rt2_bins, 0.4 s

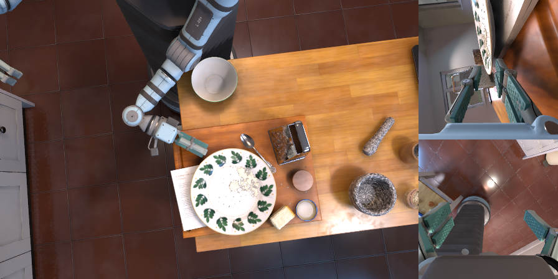R 552 -213 1126, 0 0 -100, 0 -100 0, 120. L 383 383 1005, -20 96 -20, -9 -22 -97, 25. Camera 441 465 2083, -9 -7 -99, -61 79 0

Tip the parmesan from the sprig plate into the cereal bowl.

0 128 128 128 128 128 128 0 125 149 123 128 128 128 201
